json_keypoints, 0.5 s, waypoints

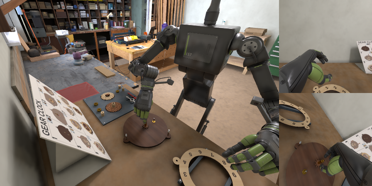R 520 -24 920, 4 1 -100, 89 46 4, 15, tips 15 26 124, 15 68 125, 6 44 74, -10 40 66, -21 39 60. L 564 308 1022, 60 -55 -58, -78 -24 -57, 45, tips 15 -17 124, 24 -77 125, 7 -77 125, -10 -40 66, -21 -39 60. Base. Camera 886 252 1362, -63 -55 -54, -67 75 2
{"right": {"points": [515.5, -25.4, 1040.1, 505.0, -31.7, 919.4, 535.8, -15.9, 920.9], "thumb": [14.8, 26.1, 124.1], "index": [14.8, 67.6, 125.3], "middle": [6.1, 43.9, 74.0], "ring": [-9.7, 40.3, 65.9], "little": [-21.0, 38.6, 59.6]}, "left": {"points": [492.4, 374.6, 1091.7, 538.7, 300.7, 1003.1, 589.4, 316.3, 1040.4], "thumb": [15.1, -17.2, 124.5], "index": [23.8, -77.1, 125.2], "middle": [6.5, -76.9, 124.9], "ring": [-10.3, -39.9, 65.6], "little": [-21.4, -39.2, 59.5]}, "base": [0.0, 0.0, 0.000]}

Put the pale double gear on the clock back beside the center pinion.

{"right": {"points": [507.3, -118.9, 1080.5, 490.7, -128.6, 959.9, 529.7, -106.7, 961.1], "thumb": [14.8, 19.7, 124.1], "index": [14.8, 74.2, 125.3], "middle": [6.0, 44.1, 74.5], "ring": [-9.7, 40.3, 66.0], "little": [-20.7, 38.6, 59.6]}, "left": {"points": [492.3, 374.1, 1092.1, 538.7, 300.4, 1003.5, 589.1, 315.8, 1040.5], "thumb": [15.1, -17.6, 124.0], "index": [23.8, -76.6, 125.3], "middle": [6.5, -77.0, 124.9], "ring": [-10.4, -40.0, 65.8], "little": [-21.7, -38.8, 60.3]}, "base": [0.0, -0.1, 0.000]}
